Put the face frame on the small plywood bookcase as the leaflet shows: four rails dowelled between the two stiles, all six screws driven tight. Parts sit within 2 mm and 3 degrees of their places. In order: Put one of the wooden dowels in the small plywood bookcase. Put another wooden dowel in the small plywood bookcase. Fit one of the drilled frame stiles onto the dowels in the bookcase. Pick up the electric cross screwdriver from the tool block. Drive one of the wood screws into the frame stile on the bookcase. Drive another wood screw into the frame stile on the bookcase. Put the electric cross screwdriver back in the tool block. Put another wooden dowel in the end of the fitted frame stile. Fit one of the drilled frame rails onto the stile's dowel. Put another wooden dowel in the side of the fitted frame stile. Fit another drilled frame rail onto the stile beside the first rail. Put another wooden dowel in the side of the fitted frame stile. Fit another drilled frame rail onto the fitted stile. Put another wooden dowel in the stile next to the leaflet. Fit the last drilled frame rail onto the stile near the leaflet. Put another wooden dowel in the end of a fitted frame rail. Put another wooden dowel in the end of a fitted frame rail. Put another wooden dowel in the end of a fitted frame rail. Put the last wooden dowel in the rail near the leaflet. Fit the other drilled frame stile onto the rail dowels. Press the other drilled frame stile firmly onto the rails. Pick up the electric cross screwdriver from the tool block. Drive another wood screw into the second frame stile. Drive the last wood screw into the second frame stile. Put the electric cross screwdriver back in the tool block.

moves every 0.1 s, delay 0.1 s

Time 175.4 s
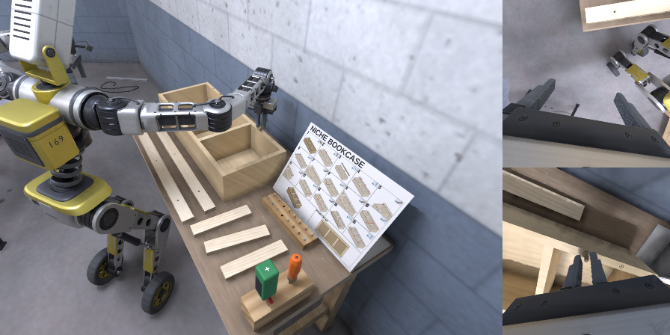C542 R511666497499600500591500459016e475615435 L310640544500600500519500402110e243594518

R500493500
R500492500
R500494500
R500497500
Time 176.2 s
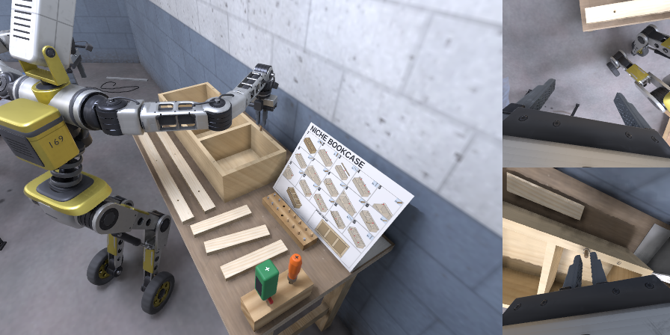C542 R511662497499600500591500459016e475614435 L310640544500600500519500402110e243594518

hold
R500501500
R500504500
R500507500
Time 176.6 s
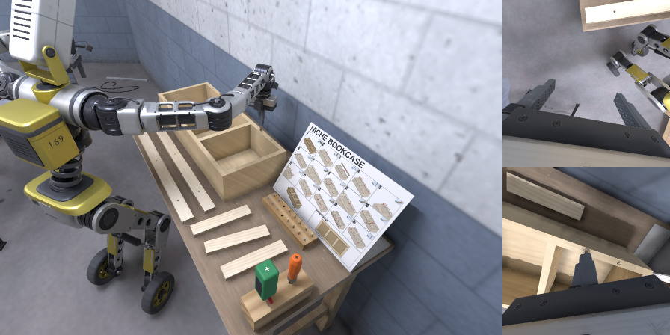C542 R511663497499600500591500459000e475614435 L310640544500600500519500402110e243594518

R500507500
R500507500
R500510500
R500513499
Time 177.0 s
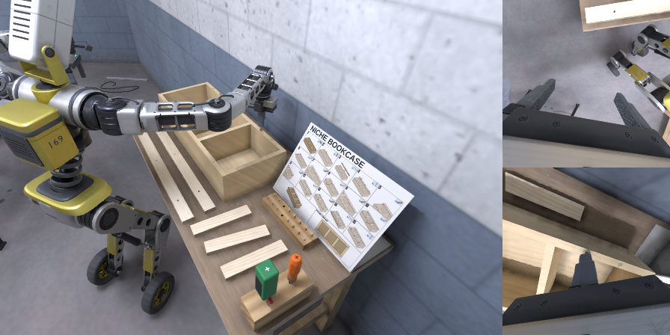C542 R511664497500600500591500459000e475614435 L309640544501600500519500402110e243594518

R500514499
R500515499
R500517500
R500519499
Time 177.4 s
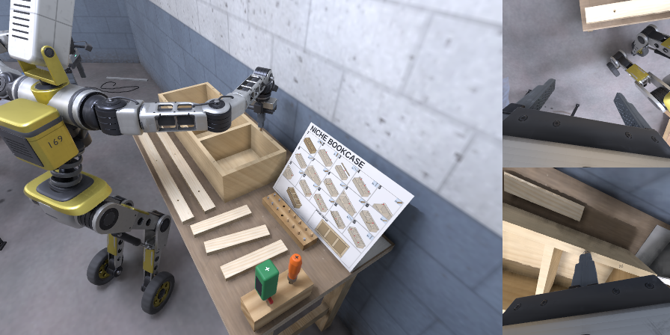C542 R511665497500600501591500459000e475615435 L309640544501600500519500402110e243594518

R500519499
R500520500
R500521500
R500521500
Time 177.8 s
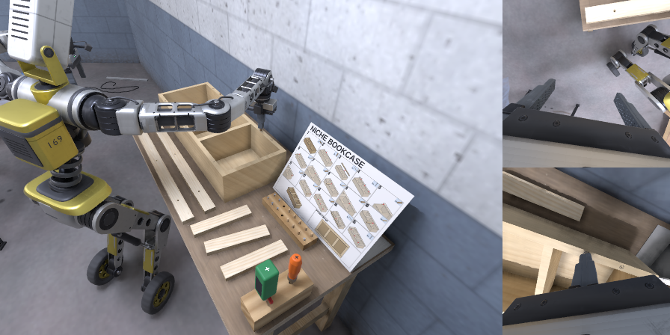C542 R511666497500600501591500459000e475615434 L309640544501600500519500402110e243594518

R500522500
R500522500
R500522500
R499523500
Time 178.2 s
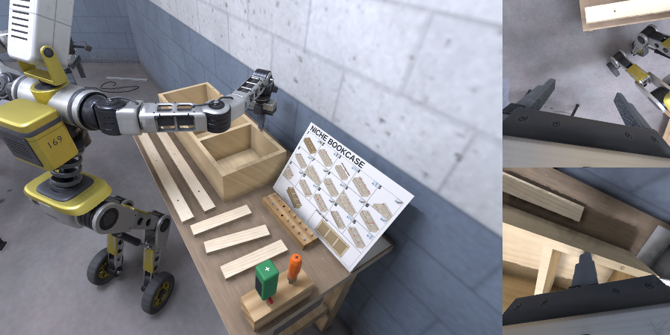C542 R511667497500600501591500459000e475615435 L309640544501600500519500402110e243594518

R500523499
R500523499
R500524499
hold
R500523499498499501500
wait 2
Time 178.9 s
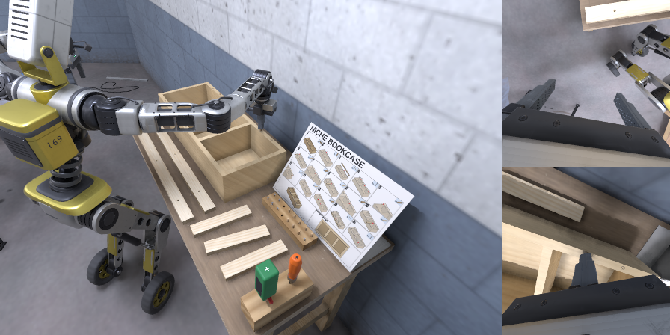C542 R511667497501600501591500459000e475616434 L309640544501600500519500402110e243594518

R501506501
R499507500
R496497499
R491486498500498500500
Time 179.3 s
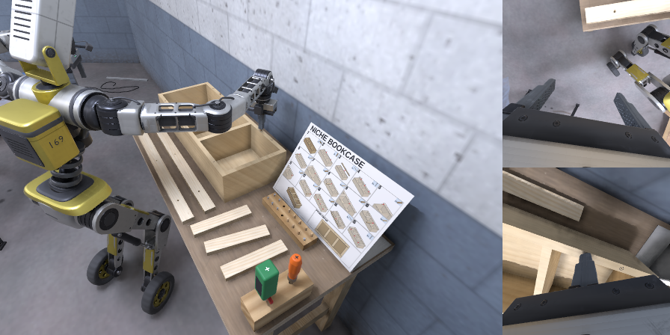C542 R511667497500600500591500460000e474616435 L310640544500600500519500402110e243594518

R480484498501495500500
R467493498500491500500
R458503498500489500500
R453508499500488501500
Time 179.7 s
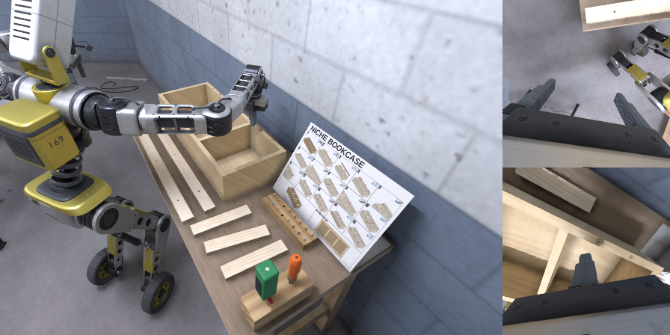C542 R500663496501600500595499469000e475615429 L310639544500600500519500402110e243594518

R450506499500488501500
R449504498500488500500
R449502498500488500500
R449501498500488501500e500498499
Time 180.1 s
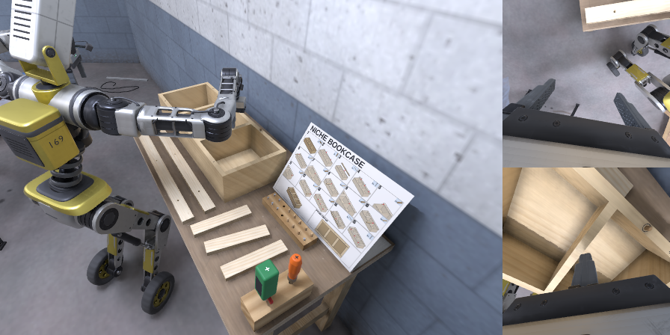C542 R475665495501600500599499489000e475616423 L310640544500600500519500402110e243594518

R449501499499488501500e501497502
R449501499500488501500
R449500499500487501500
R449500499500487500500
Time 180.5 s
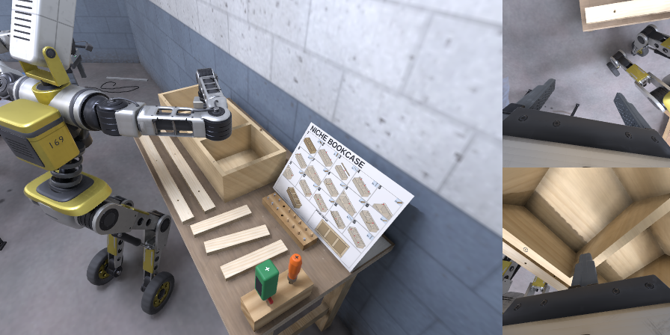C542 R456665494500600500600500505000e475615424 L310640544500600500519500402110e243594518

R449501499500488500500
R450501498500488501500
R450501498499488501500
R451503498499488500500
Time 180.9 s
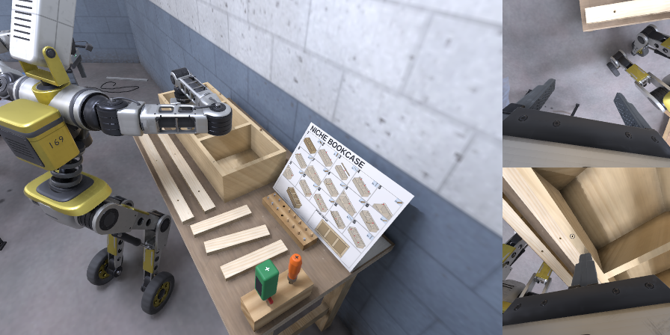C542 R433665493500600500597499524000e475616433 L310640544500600500519500402110e243594518

R457511499500487500500
R467520499500487501500
R480531499500488501500
R492538500500489500500
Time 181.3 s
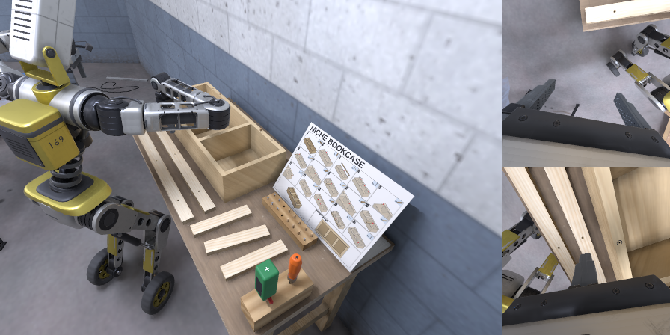C542 R416674493501600500590500544000e471622447 L310640544500600500519500402110e243594518

R498533500500491500500
R500522500500494500500e500505498
R500511500
hold
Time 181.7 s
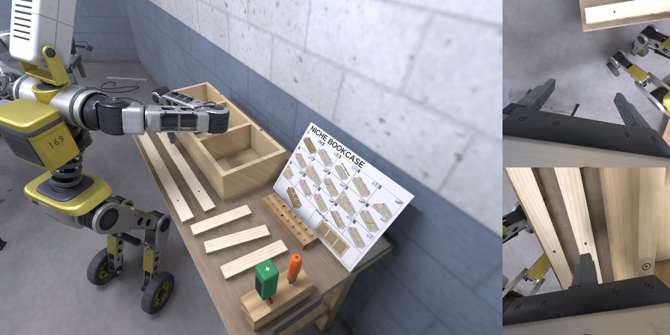C542 R415684493501600500585500552000e471626447 L310640544500600500519500402110e243594518

hold
hold
R500500500501500500540
R500500500501500500540
R500500500500500500540
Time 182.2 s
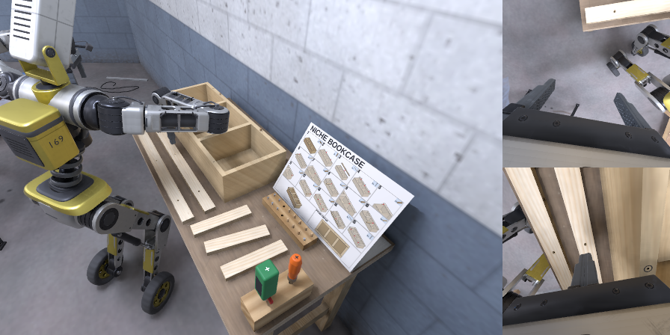C542 R415684493501600500585499552028e471626447 L310640544500600500519500402110e243594518

R500500500500500500520
hold
hold
R500503500
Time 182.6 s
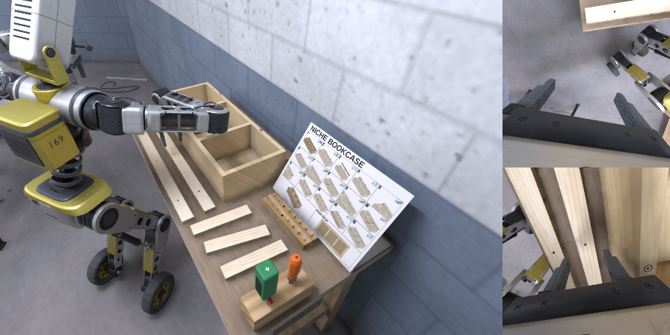C542 R415684493501600501585499552060e471626447 L310640544500600500519500402110e243594518

R499510501500500501500
R498518502
R499524503
R499526502
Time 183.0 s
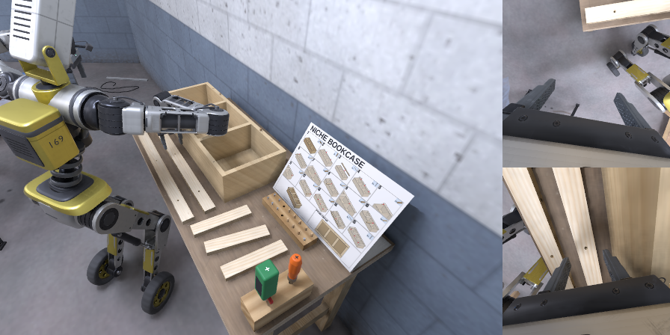C542 R415691494500600500585500552060e470629447 L310640544500600500519500402110e243594518

R500525501
R500521500
R500517500
R500514500
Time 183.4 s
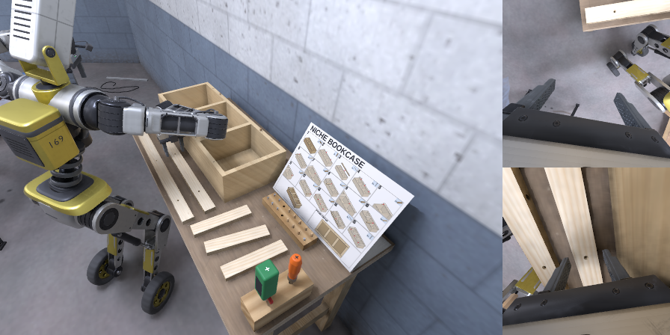C542 R415700494500600500585500552060e469633447 L310640544500600500519500402110e243594518

R500511500
R499507500
hold
hold
